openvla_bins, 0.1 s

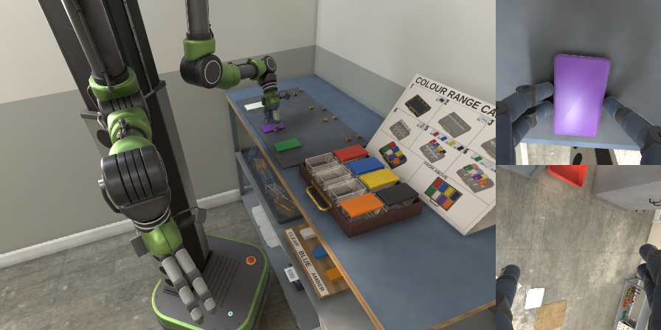R -100 222 499, 40 91 13, 45 -7 -89, 126, tips 0 -75 146, 12 74 147, -12 74 147. L 106 -172 1232, 8 79 60, 30 56 -77, 54, tips 0 36 146, 12 -35 147, -12 -35 147. Base. Camera 643, -9 -79 -60

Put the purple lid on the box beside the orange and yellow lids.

128 128 128 128 128 128 255 128 128 128 128 128 128 128 128 128 128 128 128 128 128 128 73 128 125 127 128 130 127 128 130 127 128 128 128
